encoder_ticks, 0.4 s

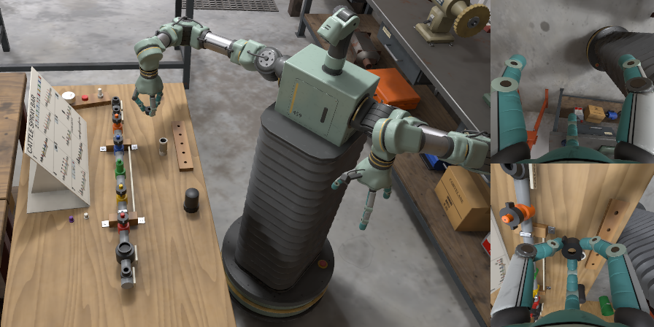R joints 47 85 -35 110 -135 128 37, 356 -496 1031, 0 1 -100, -51 86 1, 28, tips 0 -22 146, 19 10 146, -19 11 146. L joints 143 58 -115 111 -103 125 -85, 381 325 1215, 0 0 -100, 0 -100 0, 142, tips 0 82 147, 71 -41 147, -71 -41 147. Torso joints 399. Base. Camera 1316 494 2154, -62 -36 -70, -60 79 13
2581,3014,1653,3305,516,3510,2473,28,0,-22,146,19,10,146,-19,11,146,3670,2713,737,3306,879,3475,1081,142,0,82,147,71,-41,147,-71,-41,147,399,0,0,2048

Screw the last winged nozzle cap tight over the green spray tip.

2834,2856,1448,3183,379,3625,2196,13,0,-12,142,7,4,140,-7,3,140,3671,2714,738,3307,879,3476,1081,142,0,82,147,71,-41,147,-71,-41,147,398,0,0,2048
